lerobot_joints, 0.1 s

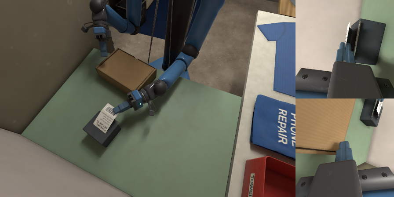R joints 13 5 139 32 -103 -114, 502 -195 142, 64 38 -67, 58 33 75, 0. L joints -9 20 82 62 -28 -150, 734 15 105, 83 -56 -3, -3 2 -100, 0. Torso joints 548. Base. Camera 897 267 702, -41 -23 -88, -44 90 -2
{"right_j1.pos": 12.8, "right_j2.pos": 5.4, "right_j3.pos": 139.0, "right_j4.pos": 31.6, "right_j5.pos": -103.1, "right_j6.pos": -113.7, "right_grip.pos": 0, "left_j1.pos": -9.3, "left_j2.pos": 19.6, "left_j3.pos": 82.4, "left_j4.pos": 61.9, "left_j5.pos": -28.2, "left_j6.pos": -149.6, "left_grip.pos": 0, "t1.pos": 548.3, "forward.pos": 0.0, "left.pos": 0.0, "turn_left.pos": 0.0}

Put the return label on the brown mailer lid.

{"right_j1.pos": 12.8, "right_j2.pos": 5.4, "right_j3.pos": 139.1, "right_j4.pos": 31.6, "right_j5.pos": -103.1, "right_j6.pos": -113.7, "right_grip.pos": 1, "left_j1.pos": -9.2, "left_j2.pos": 19.7, "left_j3.pos": 84.1, "left_j4.pos": 59.1, "left_j5.pos": -29.2, "left_j6.pos": -146.4, "left_grip.pos": 0, "t1.pos": 548.3, "forward.pos": 0.1, "left.pos": 0.0, "turn_left.pos": 0.0}
